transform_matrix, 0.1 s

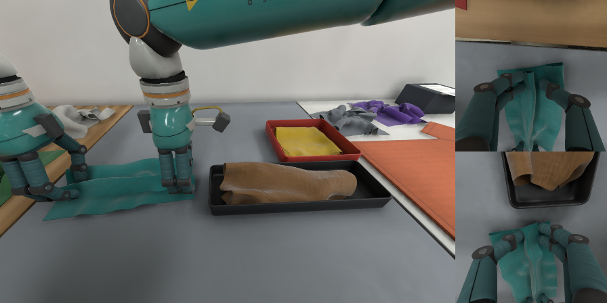R 406 80 20, -4 0 -100, -100 -5 4, 23, tips 0 -21 145, 12 20 146, -12 18 147. L 391 285 19, -3 -1 -100, 100 7 -3, 22, tips 0 21 145, 12 -19 146, -12 -18 147. Base. Head 0 38. Camera 194 0 249, 79 0 -62, 0 -100 0
right matrix: 0.050 -0.998 -0.038 0.406 -0.999 -0.050 -0.001 0.080 0.000 0.038 -0.999 0.020; gripper: 0.023; thumb: 0.000 -0.021 0.145; index: 0.012 0.020 0.146; middle: -0.012 0.018 0.147
left matrix: -0.066 0.997 -0.032 0.391 0.998 0.066 -0.006 0.285 -0.004 -0.033 -0.999 0.019; gripper: 0.022; thumb: 0.000 0.021 0.145; index: 0.012 -0.019 0.146; middle: -0.012 -0.018 0.147
base: 0.000 0.000 0.000
head: 0.001 0.663

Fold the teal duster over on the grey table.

right matrix: 0.050 -0.998 -0.029 0.403 -0.999 -0.050 -0.002 0.079 0.000 0.029 -1.000 0.020; gripper: 0.038; thumb: 0.000 -0.030 0.145; index: 0.012 0.026 0.147; middle: -0.012 0.026 0.146
left matrix: -0.066 0.998 -0.023 0.389 0.998 0.066 -0.006 0.285 -0.005 -0.024 -1.000 0.019; gripper: 0.038; thumb: 0.000 0.027 0.145; index: 0.012 -0.028 0.146; middle: -0.012 -0.026 0.146
